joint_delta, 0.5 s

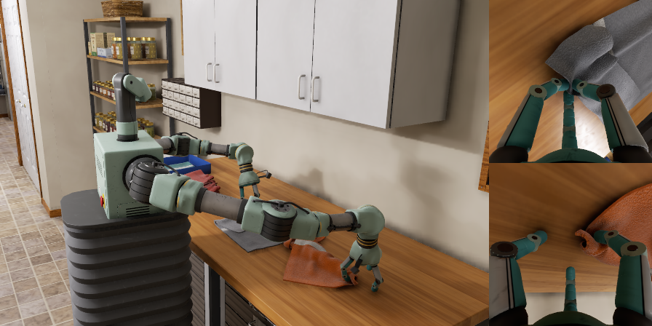R joints 74 40 -73 41 -114 88 58, 659 -404 27, 20 25 -95, -8 97 23, 81, tips 0 -49 146, 42 24 147, -42 24 147. L joints 75 46 -82 71 -103 84 -85, 589 271 33, 6 -40 -91, 13 -90 41, 6, tips 0 10 146, 8 -5 146, -10 -9 146. Torso joints 480. Base. Camera -194 -1433 765, 38 88 -28, 92 -39 1

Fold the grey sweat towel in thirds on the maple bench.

R554521459566455551548501t500500500i501501500m500500500 L500501500501500500501511t500478487i474515479m525518480 B500500500
